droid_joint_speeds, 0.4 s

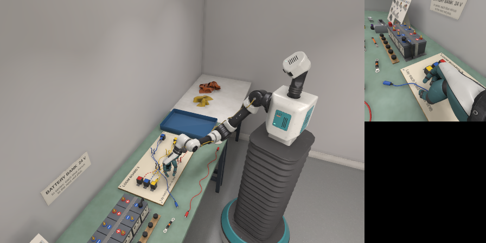R joints 18 26 87 24 -62 41, 570 -391 103, 24 36 -90, 83 -55 0, 10, tips 15 29 124, 15 65 125, 7 44 74, -10 40 66, -21 39 59. Torso joints 446. Base. Camera 1203 342 1200, -58 -57 -58, -70 71 -1

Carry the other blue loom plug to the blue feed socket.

[-0.01, 0.01, 0.01, 0.01, 0.00, 0.01, 0.90, 0.000, 0.000, 0.000, 0.000, 0.000, 0.000, 0.000, 0.000, 0.000, 0.000, 0.000, 0.000, 0.000, 0.000, 0.000, 0.000, 0.026, 0.008, 0.370]
